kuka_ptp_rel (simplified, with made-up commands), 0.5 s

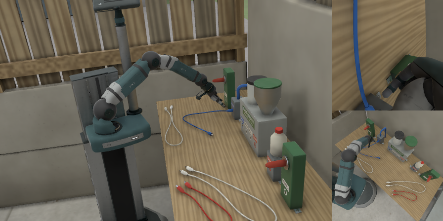R joints -100 52 77 12 -76, -41 717 904, 50 50 -71, -86 38 -34, 14, tips 15 26 124, 16 67 125, 7 44 68. Torso joints 624. Base. Camera 1623 -212 1780, -86 29 -42, 36 92 -11

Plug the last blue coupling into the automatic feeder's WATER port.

PTP_REL {A1 -0.39, A2 -1.27, A3 1.41, A4 -0.16, A5 0.13}
GRIP(13.2)
SET_thumb({thumb_x -0.3, thumb_y 1.1, thumb_z -0.1})
SET_middle({middle_x 0.1, middle_y 0.5, middle_z 2.4})
